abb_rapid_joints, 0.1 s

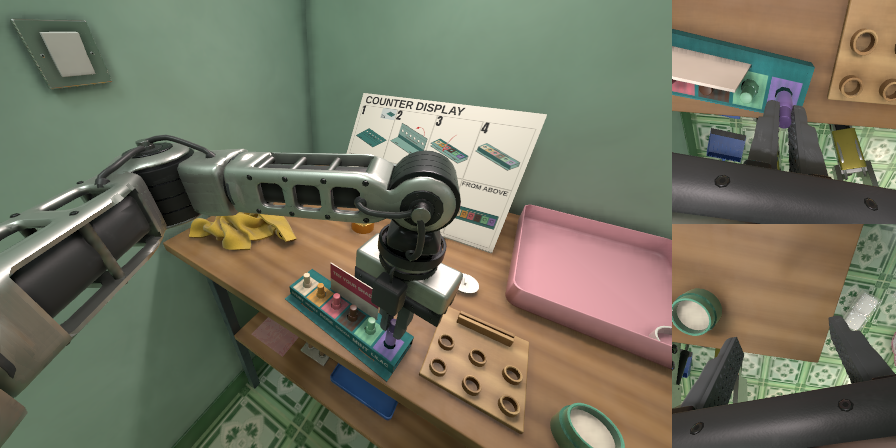R joints 99 87 -84 127 -80 101 -144, 309 -346 125, 0 1 -100, 10 -100 -1, 76. L joints 87 18 -85 108 -91 95 -115, 357 7 73, 0 0 -100, -42 -91 0, 10. Torso joints 334. Base. Camera 124 24 403, 78 22 -59, 27 -96 0
T_ROB_R: MoveAbsJ [98.9,87.1,-84.4,127.4,-80.2,100.9,-144.3], vmax, fine, tool0;
T_ROB_R: g_MoveTo 75.7;
T_ROB_L: MoveAbsJ [87.5,17.7,-84.7,108.2,-90.6,95.1,-114.5], vmax, fine, tool0;
T_ROB_L: g_MoveTo 10.0;
Set_torso [334.0];
Set_base [0.0,0.0,0.0];

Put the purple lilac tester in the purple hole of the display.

T_ROB_L: MoveAbsJ [87.2,17.8,-85.0,108.2,-91.0,94.8,-114.5], vmax, fine, tool0;
T_ROB_L: g_MoveTo 0.0;
